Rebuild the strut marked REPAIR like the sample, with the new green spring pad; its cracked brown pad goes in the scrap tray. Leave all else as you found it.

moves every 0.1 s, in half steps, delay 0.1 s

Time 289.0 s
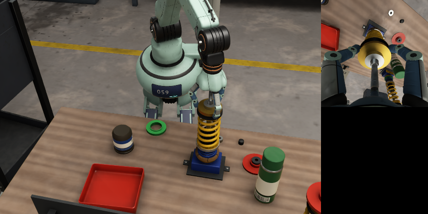C541 R533697476500600500596500474074t500456646i538522646m460524647e508621558

R500428500t500515497i481489495m518489496
R500426500t500516497i480488495m519488496
R498436500t500517497m520488495
R498450500t500517496i479487494m521487494
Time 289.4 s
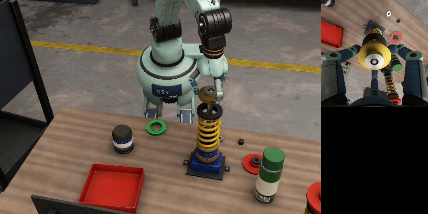C541 R533684476500600500596500474074t500456646i538522646m460524647e508620559

R494466500
R488478501
R470484504
R453484509
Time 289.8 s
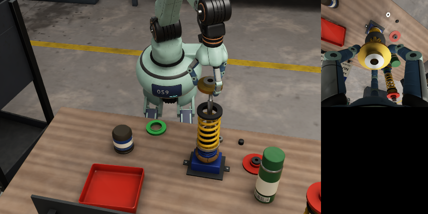C541 R531675476500600500596500474073t500456646i538521646m460523646e507620560

R439488518
R432496529
R436508536
R447520544
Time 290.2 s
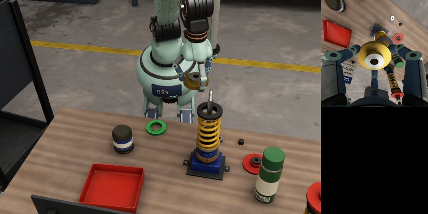C541 R517674481500600500596500474073t500456646i538521646m460523646e501615568

R463536549
R479548551
R493558549
R503562544
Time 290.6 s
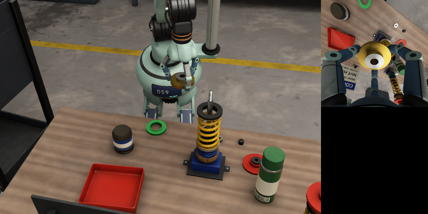C541 R510682490500600500596500474073t500456646i538521646m460523646e499611576

R509566538500502500500
R512568535
R514568531
R514568529
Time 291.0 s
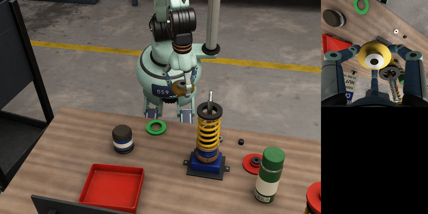C541 R512697499500600500596500473073t500456646i538521646m460523646e498609581

R516570527
R516572523
R515574521
R515574519500502500500
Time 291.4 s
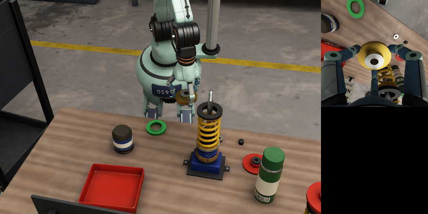C541 R515713505500600500596500473073t500456646i538521646m460523646e499609580

R513574517
R513572515
R511574513
R511574509
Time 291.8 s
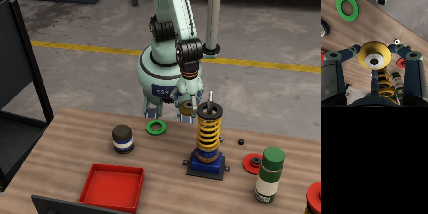C541 R519730508500600500596500472073t500456646i538521646m460523646e501612573

R511576509m520486495
R509576509
R506576506
R504578506
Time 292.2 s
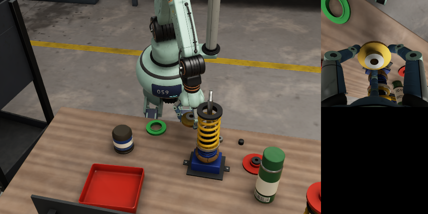C541 R521747510500600500596500472073t500456646i538521646m460523646e504617563

R502576504
R502572502
R500560502
R500546500
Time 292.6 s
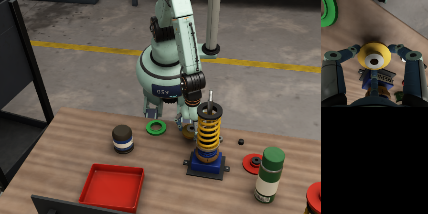C541 R522765511500600500596500472073t500456646i538521646m460523646e507626551

R500532500
R500520500t500513498i484491496m515490497
Rt500505499i494497499m505496499
Rt500499500i501500500m499500500
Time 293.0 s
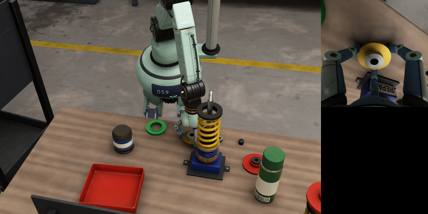C541 R522773511500600500596500472073t500456646i538521646m460523646e509631545

Rt500497500i503501500m498501500
Rt500495500i504502500m496502500
Rt500492500i508505500m494504500
Rt500494500i506504500m496503500
